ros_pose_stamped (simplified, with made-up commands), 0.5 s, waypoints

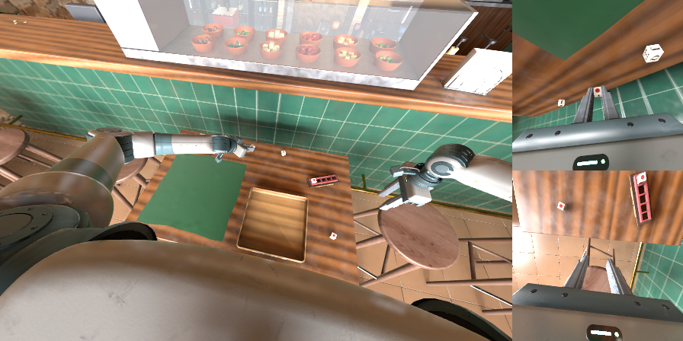R 474 -399 932, 0 0 -100, 100 -4 0, 44. L 702 183 818, 61 -35 -71, 50 86 0, 19. Base. Camera 123 15 1542, 52 12 -85, 23 -97 0
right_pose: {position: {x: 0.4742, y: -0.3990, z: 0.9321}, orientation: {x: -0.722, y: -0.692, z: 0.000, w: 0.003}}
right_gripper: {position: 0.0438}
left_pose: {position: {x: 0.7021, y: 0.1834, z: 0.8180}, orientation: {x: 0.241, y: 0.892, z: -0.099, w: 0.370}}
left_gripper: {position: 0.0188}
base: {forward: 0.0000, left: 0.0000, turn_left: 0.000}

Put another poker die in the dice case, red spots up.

right_pose: {position: {x: 0.4740, y: -0.3990, z: 0.9322}, orientation: {x: -0.722, y: -0.692, z: -0.001, w: 0.003}}
left_pose: {position: {x: 0.6857, y: 0.1017, z: 0.8558}, orientation: {x: 0.038, y: 0.931, z: -0.190, w: 0.311}}
left_gripper: {position: 0.0109}
